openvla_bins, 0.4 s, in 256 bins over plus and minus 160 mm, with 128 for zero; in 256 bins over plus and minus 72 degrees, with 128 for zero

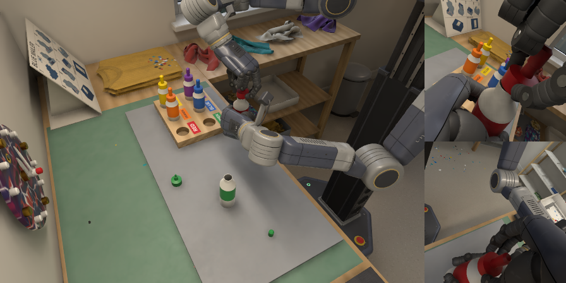R 82 -137 771, 3 72 69, 85 34 -40, 24, tips 15 27 124, 24 67 125, 6 66 125, -10 43 56, -22 42 50. L 89 -88 849, 35 -29 89, 92 25 -29, 18, tips 15 -28 123, 24 -58 125, 7 -64 125, -10 -44 56, -22 -42 51. Base. Camera 731, -1 -70 -71

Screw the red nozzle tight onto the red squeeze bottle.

124 130 130 129 119 121 24 129 128 129 128 128 128 128 128 128 128 128 128 128 128 128 126 128 128 128 129 137 8 128 128 128 128 128 128 128 128 128 128 128 128 128 128 128 128 128 128
